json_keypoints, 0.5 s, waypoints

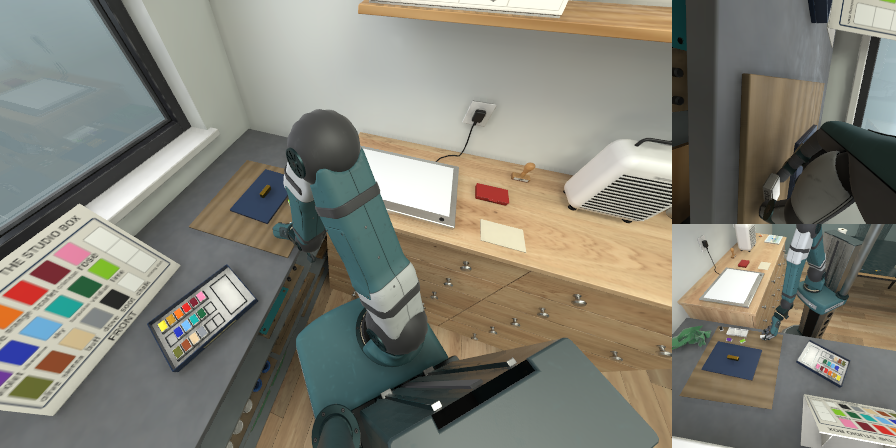R 522 121 23, 67 -37 -65, 43 90 -7, 15, tips 15 25 125, 15 67 126, 7 43 73. Base. Camera 8 146 710, 54 -22 -81, -37 -93 0
{"arm": {"points": [442.4, 165.3, 101.2, 514.8, 105.9, 24.2, 529.6, 137.1, 21.8], "thumb": [15.0, 25.4, 124.7], "index": [14.7, 66.5, 126.0], "middle": [6.5, 43.4, 72.7]}, "base": [0.0, 0.0, 0.000]}

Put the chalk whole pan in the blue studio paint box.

{"arm": {"points": [463.2, 166.0, 126.5, 512.3, 102.8, 34.3, 535.6, 141.0, 31.4], "thumb": [15.0, 19.2, 124.7], "index": [15.1, 75.0, 126.0], "middle": [6.5, 43.4, 74.2]}}
